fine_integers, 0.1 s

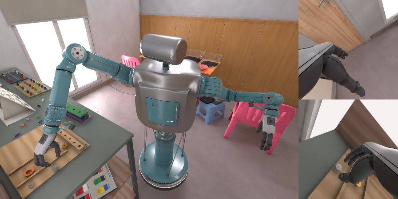R 587 -411 74, 0 0 -100, 99 -17 0, 35, tips 15 22 124, 24 72 125, 7 72 125. L 145 540 49, 0 0 -100, -100 0 0, 96, tips 15 12 123, 21 -106 124, 4 -106 125. Base. Camera 837 151 676, -79 -27 -56, -31 95 -1
58695,-41057,7434,-24020,-20184,19,3454,1537,2228,12449,2363,7190,12543,665,7173,12498,14487,54033,4923,22208,-22215,-6,9600,1518,1199,12309,2120,-10566,12424,410,-10619,12530,0,0,0

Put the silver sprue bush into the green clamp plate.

59910,-40459,6634,-24035,-20191,-60,3495,1552,2211,12449,2374,7231,12550,661,7197,12485,14468,54027,4958,22212,-22215,1,9600,1518,1199,12309,2120,-10566,12424,410,-10619,12530,-5,-23,0
